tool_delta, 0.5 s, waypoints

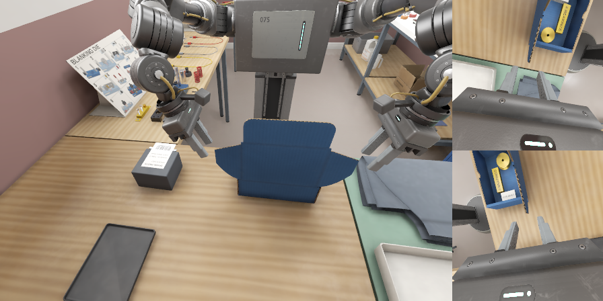R -75 377 409, 41 91 -7, -16 0 -99, 40. L 310 373 345, -27 96 4, 16 0 99, 40. Base. Camera 578, -4 69 72, 100 5 0

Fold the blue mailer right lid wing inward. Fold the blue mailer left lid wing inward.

R516500532499500501484 L528499528500501501484 B500500500
